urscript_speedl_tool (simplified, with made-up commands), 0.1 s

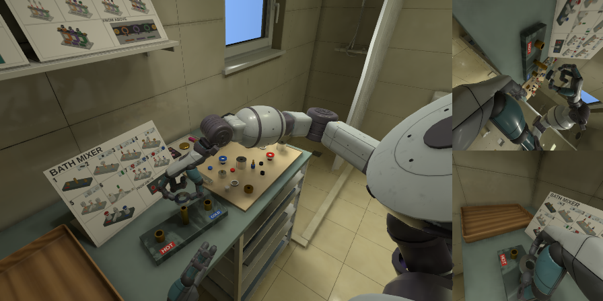R -150 554 536, 1 94 -33, -100 1 1, 28, tips 24 25 134, 25 92 135, 9 55 78. L -59 532 334, 51 -52 68, 4 -78 -63, 119, tips 21 14 152, 30 -130 154, 6 -130 154. Base. Camera 1504, -1 56 83, 100 1 0

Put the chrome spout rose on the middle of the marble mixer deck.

right: speedl(in_tool([-0.013, -0.001, 0.031, 0.00, 0.00, 0.00]), a=5)
right: rq_move(227)
right: set_thumb([0.000, 0.000, 0.000])
right: set_index([0.000, 0.000, 0.000])
right: set_middle([0.000, 0.000, 0.000])
left: speedl(in_tool([0.000, 0.000, 0.000, 0.00, 0.00, 0.00]), a=5)
left: rq_move(0)
left: set_thumb([0.000, 0.000, 0.000])
left: set_index([0.000, 0.000, 0.000])
left: set_middle([0.000, 0.000, 0.000])
set_base([0.000, 0.000, 0.00])
